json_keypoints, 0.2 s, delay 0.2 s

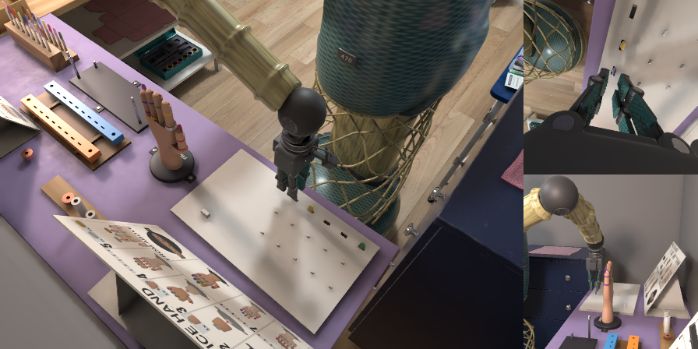R 526 102 879, 0 0 -100, 100 3 0, 18. Camera 952 375 1628, -44 -37 -82, -67 74 2
{"arm": {"points": [526.7, 102.2, 999.4, 507.2, 101.8, 879.5, 545.2, 102.9, 879.3]}}

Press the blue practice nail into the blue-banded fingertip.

{"arm": {"points": [527.2, 101.9, 981.1, 507.6, 101.6, 861.2, 545.6, 102.7, 861.0]}}
